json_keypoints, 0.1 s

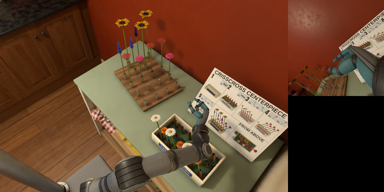R 598 -6 295, 19 98 5, 98 -19 0, 11, tips 12 23 105, 13 56 106, 5 37 62. Base. Camera 119 -224 1017, 38 44 -81, 74 -67 -1
{"arm": {"points": [575.1, -123.7, 289.5, 583.0, -3.1, 295.5, 613.7, -9.2, 295.3], "thumb": [12.3, 22.5, 104.7], "index": [12.7, 56.2, 105.6], "middle": [5.4, 36.7, 62.1]}, "base": [0.0, 0.0, 0.000]}

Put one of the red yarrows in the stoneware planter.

{"arm": {"points": [575.7, -123.4, 289.3, 583.7, -2.8, 295.2, 614.1, -8.8, 295.0], "thumb": [12.5, 22.9, 104.6], "index": [12.6, 56.4, 105.6], "middle": [5.3, 36.7, 61.3]}, "base": [12.1, 59.6, 0.001]}
